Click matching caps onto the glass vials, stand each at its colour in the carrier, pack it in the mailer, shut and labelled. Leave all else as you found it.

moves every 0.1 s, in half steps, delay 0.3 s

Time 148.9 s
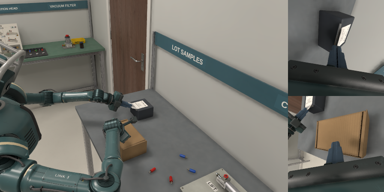C530 R480685476512571570568546442000e476646363 L485695555585547526542412522001e364675540

R538490473 L503456501497500505500e510472512
R549508463 L503440501e511468513
R546522466 L500430500e506470513
R531526480 L496428495e504472511
R514518491 L495436491500506500500
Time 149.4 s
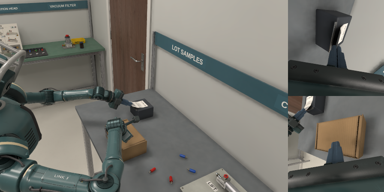C530 R486683472512571570568546442000e476645358 L486688556583549525544413524000e366671542

R503506497 L496450487500514500500
L498468473500524500500
L500480460500532500500
L499490452500536500500
L500494448500538500500
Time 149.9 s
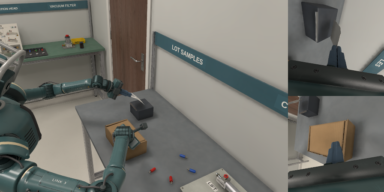C530 R491688468512571570568546442000e475646356 L485672553585549520546413521000e366664545

R500500500 L499498444498540501500
L497498444498540501500
L496498442499538498500
L496500442499538498500
L496502440500538500500
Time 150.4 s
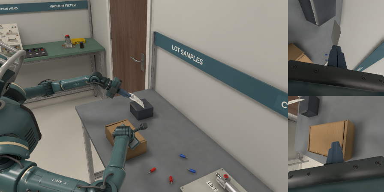C530 R491687468512571570568546442000e475646356 L484670540586550490551414504000e365663545

L496500440500540500500
L494498441500540500500
L494500441500538500500
L494500441500538500500
L492500442500538500500
